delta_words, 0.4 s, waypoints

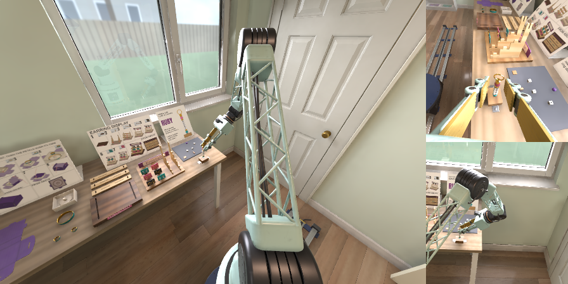R -57 650 813, -65 71 -29, -41 -1 91, 40. Base. Camera 790, 0 60 80, 100 0 0

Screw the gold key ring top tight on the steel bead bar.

R left 9 up 11 tipaway 11 ccw 24 tipright 15 B500501500
